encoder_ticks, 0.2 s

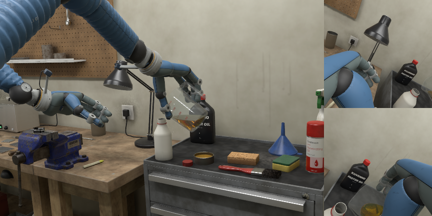R joints 128 -11 4 68 -69 -20 82, 988 -168 232, 29 -11 -95, 93 -18 31, 105, tips 26 7 198, 36 138 200, 7 138 200, -22 133 194. L joints 128 22 24 108 -3 32 33, 831 103 192, 39 -73 -56, -88 -47 0, 100, tips 26 -12 198, 37 -138 200, 7 -138 200, -22 -139 194. Torso joints 295. Camera -217 -908 490, 81 55 -19, 55 -83 -6
3502,1924,2099,2817,1264,1819,2976,105,26,7,198,36,138,200,7,138,200,-22,133,194,3508,2294,2325,3274,2010,2418,2427,100,26,-12,198,37,-138,200,7,-138,200,-22,-139,194,295

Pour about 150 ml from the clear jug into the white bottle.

3498,1889,2078,2812,1255,1799,2995,91,26,42,196,36,116,199,7,128,198,-22,133,194,3508,2294,2325,3274,2010,2418,2427,100,26,-12,198,37,-138,200,7,-138,200,-22,-139,194,295
